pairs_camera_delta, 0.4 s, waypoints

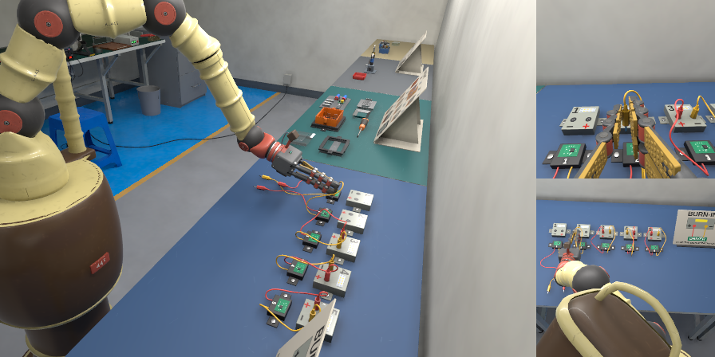R 184 20 1052, 85 50 -13, -38 43 -82, 11. Base. Camera 639, 5 -86 -50

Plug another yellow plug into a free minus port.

position x=+32 y=+47 z=-27 rotation rx=-4.9 ry=+5.3 rz=-11.1 grip=-11
